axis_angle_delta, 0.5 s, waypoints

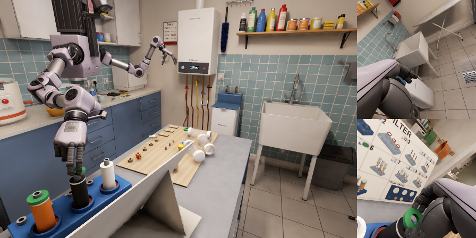R 384 -856 179, -7 -21 -97, 33 -93 18, 37, tips 15 21 124, 23 72 125, 5 73 125, -12 43 55, -28 40 51. L 592 425 424, 0 0 -100, -100 0 0, 96, tips 15 12 123, 26 -105 124, 5 -106 125, -16 -106 122, -40 -102 103. Base. Camera 680 -1317 496, 0 94 -33, 100 0 1

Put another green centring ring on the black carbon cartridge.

right position: -0.2 0.3 -0.3; gripper: 2.2; thumb: 0.1 1.1 -0.2; index: 0.0 -0.5 -0.1; middle: 0.0 -0.5 -0.1; ring: 0.0 0.0 0.0; little: 0.0 0.0 0.0
left position: 0.0 0.0 0.0; thumb: 0.0 0.0 0.0
base: 0.0 0.0 0.0
